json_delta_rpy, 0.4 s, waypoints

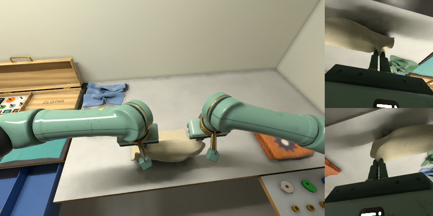R 383 -165 989, 26 1 -97, -1 100 1, 4. L 380 34 987, 25 -2 -97, 0 100 -2, 7. Base. Head -6 49. Camera 117 -8 1459, 66 -7 -75, -10 -100 0

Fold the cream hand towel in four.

{"right": {"position": {"x": 10.4, "y": -0.9, "z": -7.4}, "rotation": {"roll": -0.9, "pitch": 0.6, "yaw": 0.0}, "grip": 0.01}, "left": {"position": {"x": 11.0, "y": 4.7, "z": -8.4}, "rotation": {"roll": 1.1, "pitch": 0.4, "yaw": 0.0}, "grip": 0.07}, "base": {"forward": 0.0, "left": -0.1, "turn_left": 0.0}, "head": {"pan": 0.0, "tilt": 0.2}}
